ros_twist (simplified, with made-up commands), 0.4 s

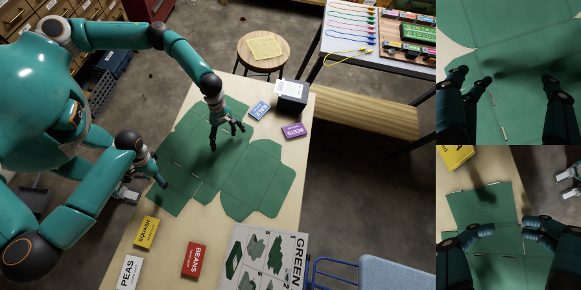R 470 -123 28, 13 -18 -98, -88 44 -19, 40, tips 0 -29 129, 12 28 130, -12 28 130. L 691 92 41, 31 -29 -91, -66 -75 1, 106, tips 0 67 148, 12 -74 147, -12 -37 153. Base. Camera 724 -274 769, -8 41 -91, 98 19 0

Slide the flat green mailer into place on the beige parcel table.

right_twist: {linear: {x: -0.003, y: -0.035, z: -0.054}, angular: {x: -0.03, y: 0.01, z: 0.01}}
right_gripper: {position: 0.040}
right_thumb: {thumb_x: 0.000, thumb_y: 0.000, thumb_z: 0.000}
right_index: {index_x: 0.000, index_y: 0.000, index_z: 0.000}
right_middle: {middle_x: 0.000, middle_y: 0.000, middle_z: 0.000}
left_twist: {linear: {x: 0.043, y: 0.123, z: -0.019}, angular: {x: -0.07, y: 0.05, z: -0.06}}
left_gripper: {position: 0.126}
left_thumb: {thumb_x: 0.000, thumb_y: 0.003, thumb_z: -0.001}
left_index: {index_x: 0.000, index_y: 0.000, index_z: 0.000}
left_middle: {middle_x: 0.000, middle_y: -0.054, middle_z: -0.013}
cmd_vel: {linear: {x: 0.000, y: 0.000}, angular: {z: 0.000}}
